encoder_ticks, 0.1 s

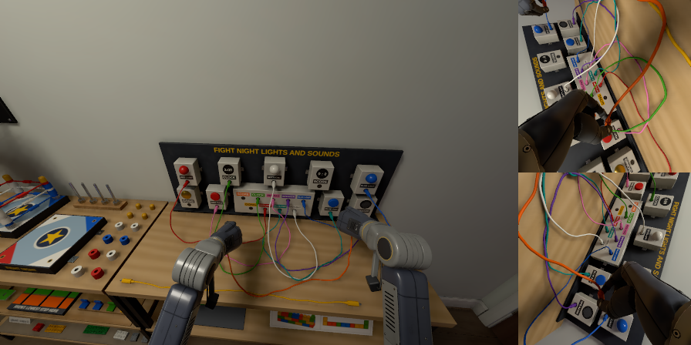R joints 19 22 -12 114 13 -76 -81, 555 -268 167, 65 -54 -53, 56 82 -14, 2, tips 13 34 124, 16 57 125, 7 45 64, -10 42 58, -22 41 52. L joints 0 8 -15 120 -6 -69 -68, 511 160 123, 67 51 -54, -53 84 14, 1, tips 13 -36 125, 16 -59 126, 6 -45 63, -10 -43 57, -22 -41 52. Torso joints 544. Base. Camera 122 7 627, 84 7 -54, 8 -100 0
2259,2296,1915,3350,2191,1179,1125,2,13,34,124,16,57,125,7,45,64,-10,42,58,-22,41,52,2048,2138,1882,3413,1977,1264,1276,1,13,-36,125,16,-59,126,6,-45,63,-10,-43,57,-22,-41,52,544,0,0,2048

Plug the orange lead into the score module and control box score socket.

2236,2378,1897,3297,2256,1133,1093,0,15,41,122,17,50,123,7,45,64,-10,42,56,-22,41,52,2065,2169,1886,3396,2078,1236,1178,0,15,-44,123,17,-51,124,6,-45,65,-11,-43,57,-21,-41,51,544,0,0,2048
